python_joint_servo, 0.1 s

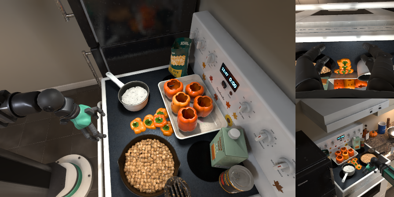R joints 4 13 9 1 -71 -94, 629 -34 71, 32 0 -95, 0 100 0, 94, tips 18 -57 147, 18 53 147, -18 53 147, -18 -53 147. Torso joints 889. Camera 827 -377 683, 5 58 -81, 98 -20 -8
arm.servo_j([0.069, 0.013, 0.009, 0.025, -1.244, -1.644])
arm.gripper.move(0.094)
arm.move_thumb(0.018, -0.057, 0.147)
arm.move_index(0.018, 0.053, 0.147)
arm.move_middle(-0.018, 0.053, 0.147)
arm.move_ring(-0.018, -0.053, 0.147)
torso.move(0.889)

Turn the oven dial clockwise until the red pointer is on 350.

arm.servo_j([0.068, 0.007, 0.003, 0.043, -0.991, -1.654])
arm.gripper.move(0.082)
arm.move_thumb(0.018, -0.050, 0.147)
arm.move_index(0.018, 0.049, 0.147)
arm.move_middle(-0.018, 0.049, 0.147)
arm.move_ring(-0.018, -0.049, 0.147)
